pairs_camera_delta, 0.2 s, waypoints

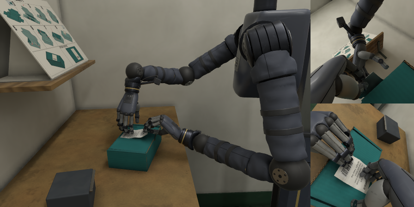R -88 91 985, 7 84 53, -30 53 -80, 56, tips 15 11 125, 21 81 125, 4 83 125, -13 84 122, -27 86 109. L -30 101 942, -91 28 31, 31 95 6, 0, tips 16 -43 123, 20 -53 125, 7 -51 125, -11 -46 119, -28 -49 109. Base. Camera 487, -4 -95 -31

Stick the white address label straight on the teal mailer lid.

R: position x=+1 y=+10 z=+5 rotation rx=+0.2 ry=+0.1 rz=-0.1 grip=+1 thumb thumb_x=+0 thumb_y=+0 thumb_z=+0 index index_x=+0 index_y=+2 index_z=+0 middle middle_x=+0 middle_y=+0 middle_z=+0 ring ring_x=+0 ring_y=+0 ring_z=+0 little little_x=+0 little_y=+0 little_z=+0 | L: position x=+0 y=+0 z=+1 rotation rx=+0.0 ry=+0.1 rz=+0.0 thumb thumb_x=+1 thumb_y=-25 thumb_z=-12 index index_x=-1 index_y=+17 index_z=-8 middle middle_x=-3 middle_y=+10 middle_z=-6 ring ring_x=+0 ring_y=+0 ring_z=+0 little little_x=+0 little_y=-1 little_z=+0
